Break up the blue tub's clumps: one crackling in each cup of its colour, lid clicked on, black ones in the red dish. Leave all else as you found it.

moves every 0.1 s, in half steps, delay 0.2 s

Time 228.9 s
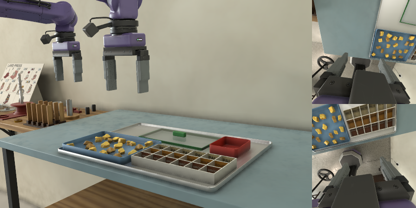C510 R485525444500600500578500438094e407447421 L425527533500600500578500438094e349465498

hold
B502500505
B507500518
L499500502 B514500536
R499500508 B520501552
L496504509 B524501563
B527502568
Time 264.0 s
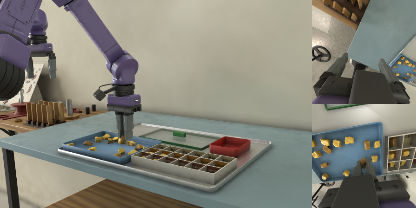C510 R482567491499600500582501443016e437450460 L388527572500600500595500469094e328465513

R623506453501502498500
R610514459
R590520466
R558518477499502497500
hold
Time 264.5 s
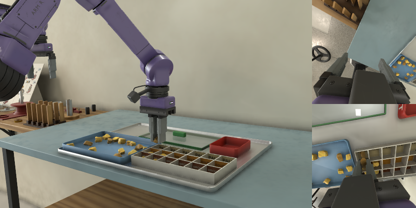C510 R506569481499600501581501442016e452456456 L388527572500600500595500469094e328465513

hold
hold
hold
hold
R500508500
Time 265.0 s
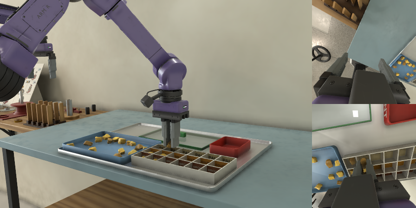C510 R511571479500600500581500441016e455458457 L388527572500600500595500469094e328465513

R500512500500500500508
R500512500
hold
hold
R497496503
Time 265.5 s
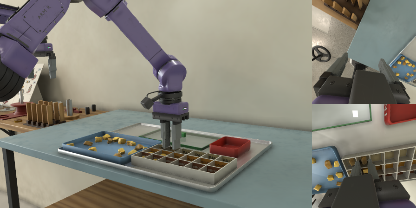C510 R511572479500600500581500441024e455459457 L388527572500600500595500469094e328465513

R483478511500496500500
R465458525500492500500
R438456543500486500500
R415468559500484500503e435470518
R400484571500482500500e434478526
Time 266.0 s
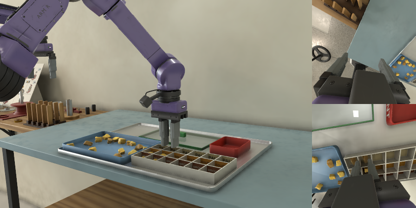C510 R508569481500600500582500443024e451455457 L388527572500600500595500469094e328465513

R393494577500480500505e433484530
R393498577499480502500
R391498576499480502503
R391498576502480501500
R391500576502480501503
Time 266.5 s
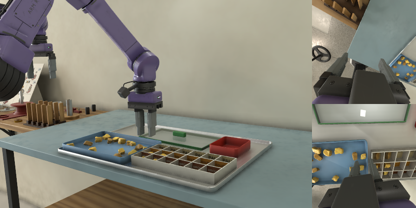C510 R489566496500600500589500455032e437452463 L388527572500600500595500469094e328465513

R391500578502480501500
R391500576499480502500
R391500576499480502500
R394500575499482502500
R400500571502484501500e448510525
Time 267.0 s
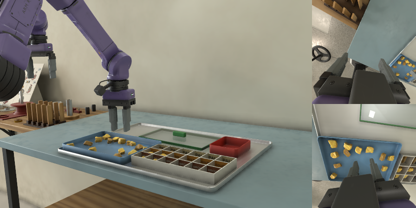C510 R469565510500600500594500466035e428451466 L388527572500600500595500469094e328465513

R415500559502488501500
R442500540
hold
hold
hold
